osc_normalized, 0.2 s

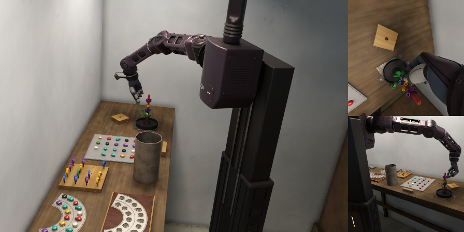R 215 -597 980, -25 65 -72, -20 -76 -62, 0, tips 12 36 104, 14 45 106, 6 36 58, -9 35 51, -18 34 46. Base. Camera 683 1199 1740, -32 -86 -41, -95 31 10

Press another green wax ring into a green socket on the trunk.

[-0.223, -0.109, -0.049, 0.006, -0.131, -0.091, 1.00, 0.000, 0.000, 0.000, 0.000, 0.000, 0.000, 0.000, 0.000, 0.000, 0.000, 0.000, 0.000, 0.000, 0.000, 0.000, 0.000, 0.000, 0.000]
